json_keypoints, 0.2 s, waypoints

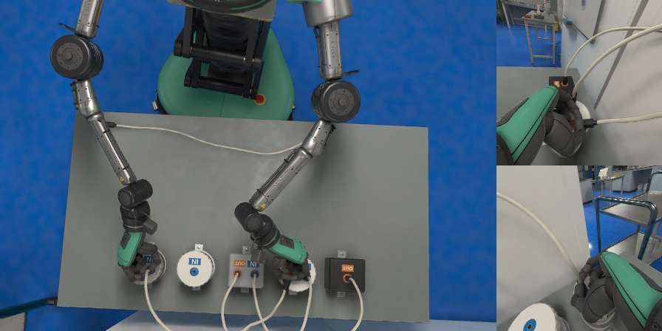R 756 -31 132, 45 57 -69, 79 -61 1, 0, tips 19 38 104, 20 54 107, 6 45 63, -10 43 56, -22 42 50. L 709 309 121, 70 14 -70, 20 -98 0, 0, tips 17 -39 105, 19 -51 107, 7 -43 69, -10 -41 61, -21 -40 55. Base. Camera 657 169 1474, -15 -1 -99, -19 98 2
{"right": {"points": [702.1, -100.0, 214.6, 747.7, -25.0, 132.2, 763.5, -37.2, 132.4], "thumb": [18.7, 38.3, 104.1], "index": [19.5, 54.0, 106.7], "middle": [6.4, 44.7, 63.2], "ring": [-10.0, 43.1, 55.8], "little": [-22.0, 42.3, 50.5]}, "left": {"points": [624.9, 291.4, 204.3, 711.3, 299.0, 120.9, 707.3, 318.6, 120.9], "thumb": [17.3, -39.4, 105.4], "index": [19.3, -51.0, 107.2], "middle": [6.7, -43.5, 68.5], "ring": [-9.7, -41.5, 60.7], "little": [-21.4, -40.4, 55.2]}, "base": [0.0, 0.0, 0.000]}

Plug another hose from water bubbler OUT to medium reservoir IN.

{"right": {"points": [701.2, -101.3, 207.7, 746.1, -26.4, 124.8, 761.9, -38.5, 124.8], "thumb": [19.6, 51.3, 97.1], "index": [21.5, 41.0, 97.7], "middle": [6.5, 44.7, 65.2], "ring": [-10.0, 42.1, 57.8], "little": [-21.0, 41.3, 52.5]}, "left": {"points": [626.9, 291.2, 202.9, 713.3, 298.4, 119.3, 709.2, 318.5, 119.3], "thumb": [17.5, -40.6, 104.9], "index": [19.6, -49.7, 106.8], "middle": [6.6, -43.5, 68.8], "ring": [-9.8, -41.6, 60.5], "little": [-21.3, -39.8, 55.6]}}
